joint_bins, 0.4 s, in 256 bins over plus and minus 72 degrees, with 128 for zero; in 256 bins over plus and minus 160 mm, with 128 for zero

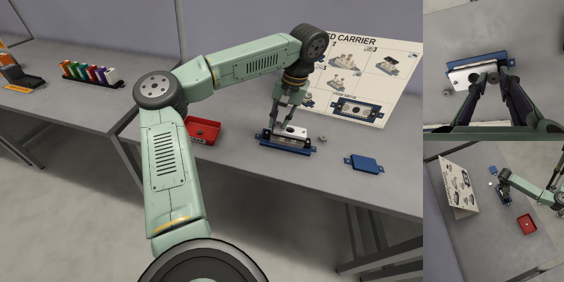R joints -16 102 79 93 77 100 137, 672 -280 90, 0 0 -100, 59 80 0, 26. Torso joints 617. Camera 235 -9 496, 68 -7 -73, -11 -99 0

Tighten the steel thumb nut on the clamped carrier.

128 127 127 128 129 129 158 86 128
